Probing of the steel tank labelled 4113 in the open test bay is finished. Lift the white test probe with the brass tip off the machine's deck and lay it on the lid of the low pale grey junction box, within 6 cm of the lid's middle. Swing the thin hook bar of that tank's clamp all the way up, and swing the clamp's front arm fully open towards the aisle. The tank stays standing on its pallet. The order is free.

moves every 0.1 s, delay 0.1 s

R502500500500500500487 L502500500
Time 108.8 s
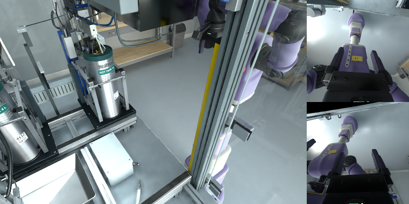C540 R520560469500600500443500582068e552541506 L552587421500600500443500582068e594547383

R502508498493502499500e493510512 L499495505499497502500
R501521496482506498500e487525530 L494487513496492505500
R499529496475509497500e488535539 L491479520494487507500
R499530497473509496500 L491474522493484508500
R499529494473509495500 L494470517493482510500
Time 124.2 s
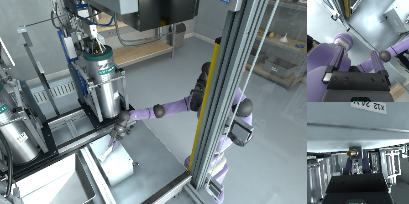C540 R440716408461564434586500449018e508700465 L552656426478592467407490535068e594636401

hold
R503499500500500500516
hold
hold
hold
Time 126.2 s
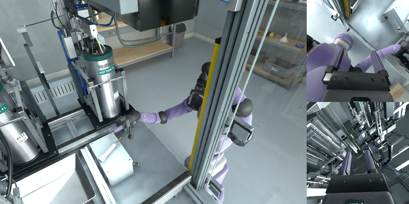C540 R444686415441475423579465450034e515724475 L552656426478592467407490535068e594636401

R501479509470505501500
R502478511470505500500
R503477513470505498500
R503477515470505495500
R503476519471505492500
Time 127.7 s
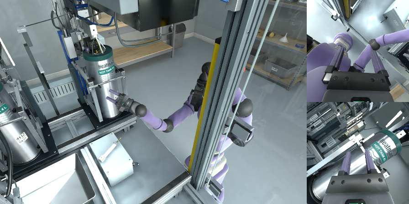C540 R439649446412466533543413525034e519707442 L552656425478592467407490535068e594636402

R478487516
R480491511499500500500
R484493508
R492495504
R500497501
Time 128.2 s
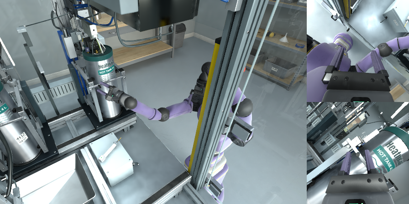C540 R428643453413471539541414529034e513691448 L552656426478592467407490535068e594636401

hold
hold
R503499501500500500466
hold
hold
hold
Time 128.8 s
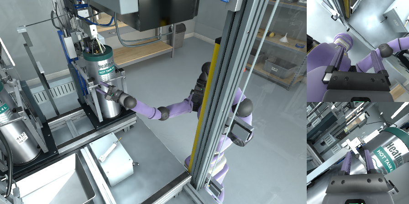C540 R427643453412472539541414529025e513689449 L552656426478592467407490535068e594636401

hold
hold
R504498500
R505488501497500504500
R507475502494500509500
R512465505492500513500
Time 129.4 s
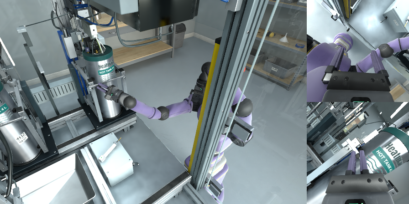C540 R428641453413470540544415530009e513688449 L551656426478592467407490535068e594636401

R516461508490499515500
R521461511489499516500
R524462514489500516500
R528466517489500516500
R531470518490500516500
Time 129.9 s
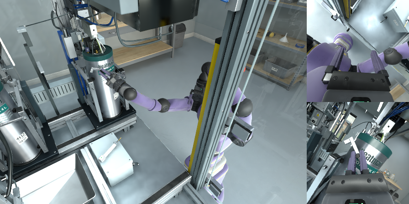C540 R433623457423457546562435544009e514676452 L551656426478592467407490535068e594636401

R533475520489500516500
R536479522489500517500
R538484524489500516500
R538490524489500516500
R536495522490501515500
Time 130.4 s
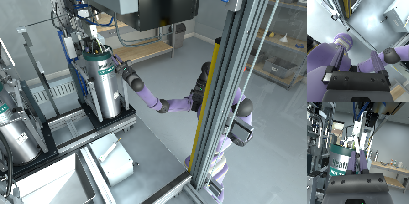C540 R452608470439446558578471555009e513679452 L552656426478592467407490535068e594636401

R532499519492501513500e499513497
R527501516493500511500e499513499
R522503513494500509500e498509500
R514502507497500506500e499507500
R507500502499500502500e498502503
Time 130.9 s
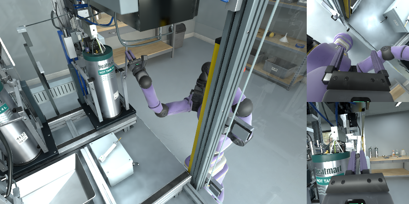C540 R467608480453443567582499557009e512686451 L552656426478592467407490535068e594636401

Re499502502
hold
hold
R506500501500500500529
hold
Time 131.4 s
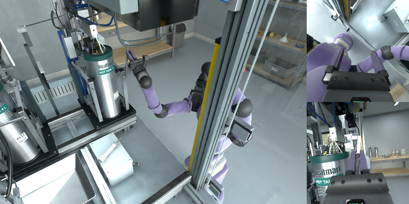C540 R467608481453442567582501557009e512687452 L551656425478592467407490535068e595636401

hold
hold
R500500499500500500500
hold
R500501498
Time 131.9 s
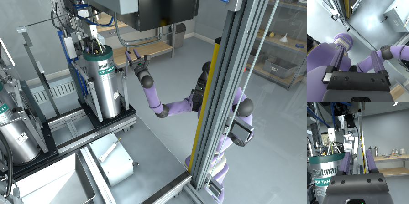C540 R469608481454442567582501557038e512687452 L552656426478592467407490535068e594636402

R506509493
R510520487499500500500
R509531485495500496500
R506540486489500492500
R500542490484500489500
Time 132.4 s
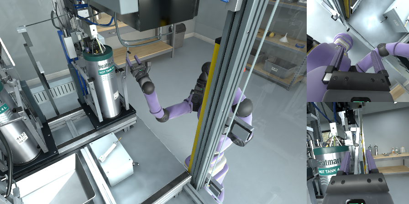C540 R470617476452446569582500557038e513695448 L552656426478592467407490535068e594636401

R495540495480500486500
R493539497479500485500
R493538497479500485500
R492537497479500485500
R492536498479500485500
